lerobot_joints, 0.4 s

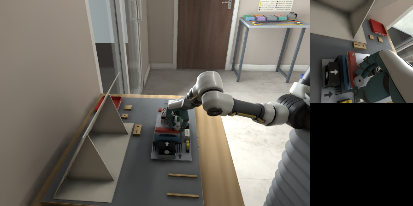R joints 19 -9 92 -36 -85 46, 506 -251 954, 0 1 -100, 64 -77 -1, 24, tips 15 27 124, 24 66 125, 6 66 125, -10 40 65, -21 39 59. Torso joints 454. Base. Camera 703 397 1466, -15 -84 -52, -98 19 -2
{"j1.pos": 18.5, "j2.pos": -9.1, "j3.pos": 91.9, "j4.pos": -36.5, "j5.pos": -85.3, "j6.pos": 46.4, "grip.pos": 25, "thumb_x.pos": 14.7, "thumb_y.pos": 27.1, "thumb_z.pos": 124.5, "index_x.pos": 23.8, "index_y.pos": 65.8, "index_z.pos": 124.9, "middle_x.pos": 6.0, "middle_y.pos": 66.0, "middle_z.pos": 125.1, "ring_x.pos": -9.7, "ring_y.pos": 40.3, "ring_z.pos": 65.4, "little_x.pos": -21.1, "little_y.pos": 39.2, "little_z.pos": 58.8, "t1.pos": 453.9, "forward.pos": 0.0, "left.pos": 0.0, "turn_left.pos": 0.0}

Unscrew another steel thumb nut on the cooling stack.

{"j1.pos": 18.7, "j2.pos": -9.3, "j3.pos": 91.3, "j4.pos": -37.5, "j5.pos": -85.2, "j6.pos": 46.9, "grip.pos": 19, "thumb_x.pos": 14.7, "thumb_y.pos": 33.1, "thumb_z.pos": 124.4, "index_x.pos": 23.8, "index_y.pos": 62.8, "index_z.pos": 124.9, "middle_x.pos": 6.0, "middle_y.pos": 61.1, "middle_z.pos": 125.1, "ring_x.pos": -9.8, "ring_y.pos": 40.6, "ring_z.pos": 64.8, "little_x.pos": -20.8, "little_y.pos": 39.3, "little_z.pos": 58.9, "t1.pos": 453.9, "forward.pos": 0.1, "left.pos": 0.1, "turn_left.pos": 0.0}
